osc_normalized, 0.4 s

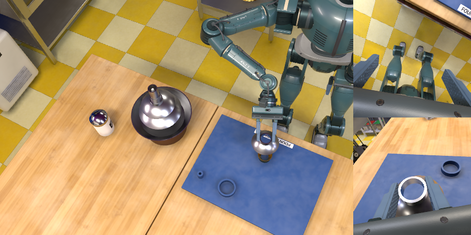R 566 -181 193, 85 16 -50, 19 -98 0, 45. L 347 61 248, 0 0 -100, 0 -100 0, 110. Base. Camera 1182 -144 1539, -40 -26 -88, -30 94 -14

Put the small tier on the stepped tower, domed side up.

[-0.044, -0.519, 0.296, 0.004, 0.001, -0.221, 0.36, 0.000, 0.000, 0.000, 0.000, 0.000, 0.000, -1.00, 0.000, 0.000, 0.000]
